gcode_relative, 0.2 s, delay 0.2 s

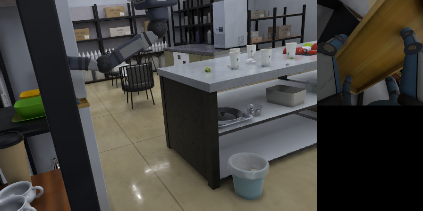R 196 532 915, 0 0 -100, -97 23 0, 132, tips 0 -74 147, 92 0 144, 0 74 147, -92 0 144. Base. Camera -1124 797 1260, 79 -53 -31, -58 -81 -11

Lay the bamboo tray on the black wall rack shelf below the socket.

G91 G1 X0.0 Y0.0 Z0.0 A0.0 B0.0 C0.0 S117.8
M100 (base) 3.9 19.8 0.0
